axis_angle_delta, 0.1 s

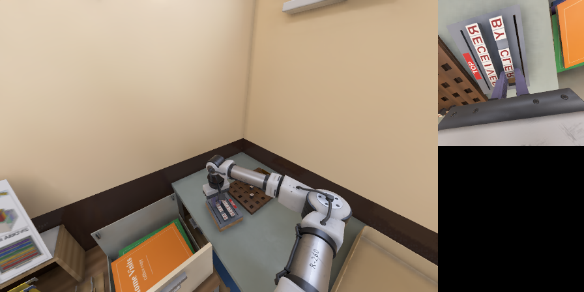R 693 209 853, 1 1 -100, -75 66 0, 17. Base. Camera 255 32 1429, 82 30 -49, 35 -94 0

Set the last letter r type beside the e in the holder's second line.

position: -0.1 0.0 -0.3; gripper: 3.2
base: 0.0 0.0 0.0
